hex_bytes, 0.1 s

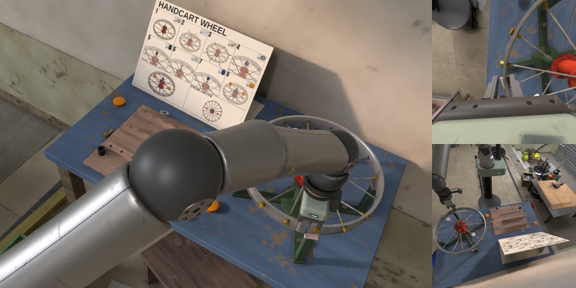R 250 762 470, 0 100 0, 28 0 96, 24. Camera 916, 6 75 66, 100 -9 0

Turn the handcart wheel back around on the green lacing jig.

80480480280180180EC75
